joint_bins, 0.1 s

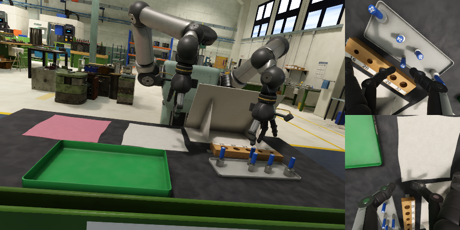R joints 144 15 -131 95 -65 55 -19, 510 -122 1034, -11 0 -99, -99 0 11, 30, tips 0 -25 145, 23 103 129, 0 23 147, -23 103 129. L joints 135 17 -136 87 -67 45 -85, 579 186 980, -4 4 -100, 58 -82 -6, 30, tips 0 25 145, 23 -103 129, 0 -23 147, -23 -103 129. Torso joints 601. Base. Camera 1283 -252 1231, -95 15 -26, 11 98 15

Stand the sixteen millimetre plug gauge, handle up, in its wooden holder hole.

128 128 128 128 128 128 128 60 128 128 128 128 128 128 128 128 128 128 128 128 128 128 128 127 128 128 128 61 128 128 128 128 128 128 128 128 128 128 128 128 128 128 128 128
